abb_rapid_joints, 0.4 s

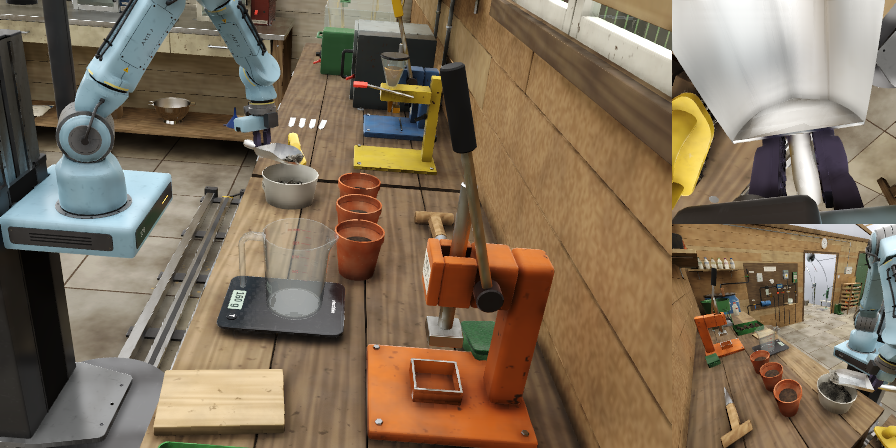R joints -20 28 21 120 -44 44 98, 425 227 101, 11 -12 -99, -71 -71 1, 17. Torso joints 540. Camera 628 -1308 668, 0 89 -45, 100 4 7
MoveAbsJ [-19.5,27.6,21.1,120.0,-43.6,44.0,98.3], vmax, fine, tool0;
g_MoveTo 16.6;
Set_torso [539.5];

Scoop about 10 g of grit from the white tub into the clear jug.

MoveAbsJ [-36.7,28.9,8.2,121.9,-62.5,48.2,118.0], vmax, fine, tool0;
g_MoveTo 0.0;
